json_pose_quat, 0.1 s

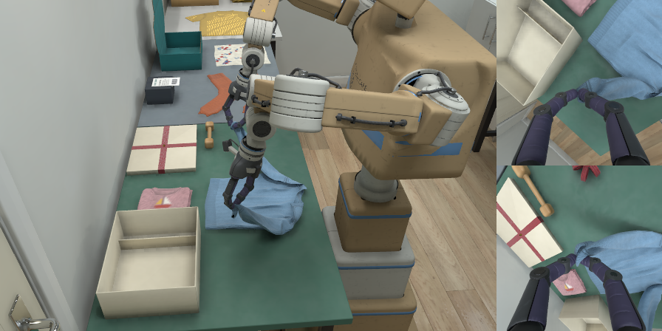R 426 -191 972, 26 -1 -96, -84 50 -23, 1, tips 0 -11 147, 0 6 147. L 420 187 974, 27 5 -96, -69 -69 -23, 0, tips 0 6 147, 0 -10 147. Base. Camera 392 987 1694, -1 -80 -60, -100 2 -1
{"right": {"position": [0.426, -0.191, 0.972], "rotation": [0.112, -0.497, 0.858, -0.072], "gripper": 0.001, "thumb": [0.000, -0.011, 0.147], "index": [0.000, 0.006, 0.147]}, "left": {"position": [0.420, 0.187, 0.974], "rotation": [0.076, -0.912, 0.386, -0.115], "gripper": 0.000, "thumb": [0.000, 0.006, 0.147], "index": [0.000, -0.010, 0.147]}, "base": [0.000, 0.000, 0.000]}

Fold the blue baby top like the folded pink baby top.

{"right": {"position": [0.423, -0.210, 0.968], "rotation": [0.094, -0.555, 0.822, -0.081], "gripper": 0.000, "thumb": [0.000, -0.001, 0.142], "index": [0.000, -0.007, 0.141]}, "left": {"position": [0.418, 0.205, 0.971], "rotation": [0.087, -0.896, 0.425, -0.098], "thumb": [0.000, -0.004, 0.143], "index": [0.000, 0.004, 0.142]}}
